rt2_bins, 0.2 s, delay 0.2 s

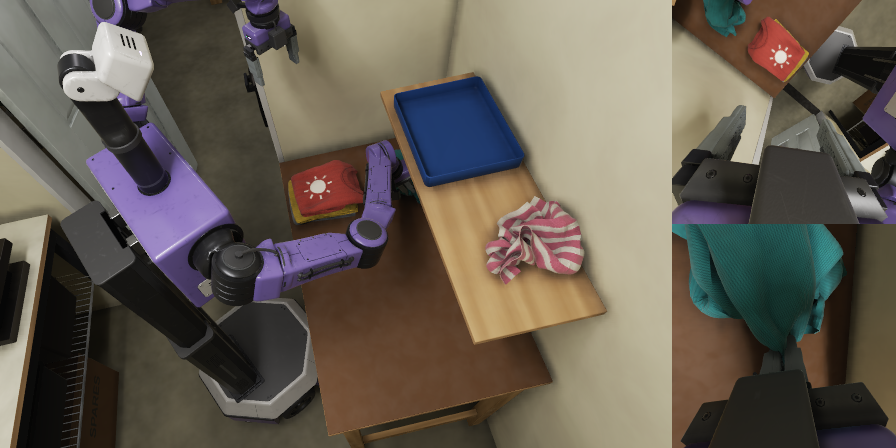R 660 -148 63, 39 -20 -90, 79 -42 44, 8. L 427 88 529, 0 -1 -100, -100 -4 0, 94. Base. Camera 30 -701 1223, 28 45 -85, 77 -64 -8

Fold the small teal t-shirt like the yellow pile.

0 128 128 128 128 128 128 234 128 128 128 128 128 128 0 128 128 126
